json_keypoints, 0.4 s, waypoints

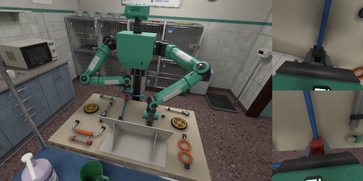R 246 -28 49, 0 0 -100, 13 -99 0, 34. L 517 228 50, 0 0 -100, -12 99 0, 34. Base. Camera 1204 249 761, -84 -17 -52, -23 97 5
{"right": {"points": [246.1, -28.2, 168.5, 243.0, -1.7, 48.5, 249.8, -55.2, 48.6]}, "left": {"points": [517.5, 228.7, 169.7, 514.0, 255.3, 49.7, 520.6, 201.7, 49.8]}, "base": [0.0, 0.0, 0.000]}

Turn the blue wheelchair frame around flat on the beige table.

{"right": {"points": [236.5, -13.5, 150.4, 235.6, 7.3, 30.2, 236.3, -36.5, 30.6]}, "left": {"points": [533.5, 208.2, 150.1, 534.4, 219.7, 30.2, 534.6, 199.2, 30.0]}, "base": [-0.1, 0.1, 0.000]}
